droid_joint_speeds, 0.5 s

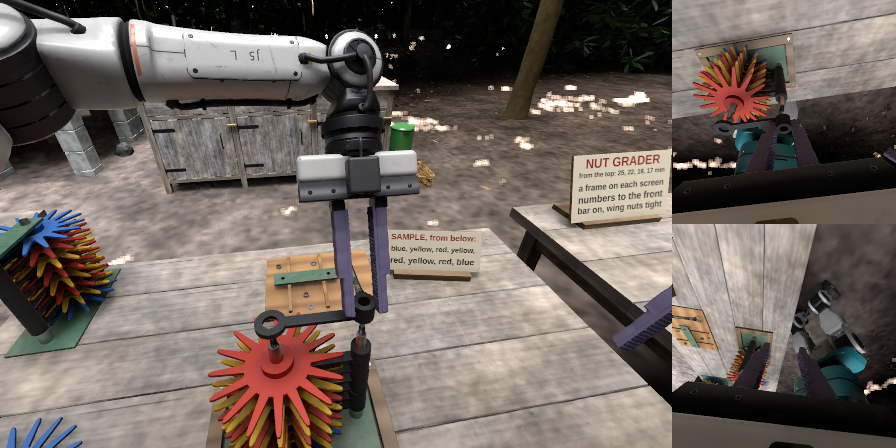R joints 114 53 -101 93 -46 92 101, 414 -190 263, -25 43 -87, -86 -51 0, 50. L joints 119 28 -112 83 -34 92 79, 396 88 260, -44 -24 -86, 50 -87 -1, 26. Torso joints 322. Base. Camera 153 31 531, 78 30 -55, 35 -94 0

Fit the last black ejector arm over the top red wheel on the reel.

[0.00, 0.00, 0.00, -0.01, 0.00, 0.00, -0.01, 0.61, -0.03, 0.00, -0.01, 0.03, -0.03, -0.04, -0.01, 0.88, 0.000, 0.000, 0.000, 0.000]
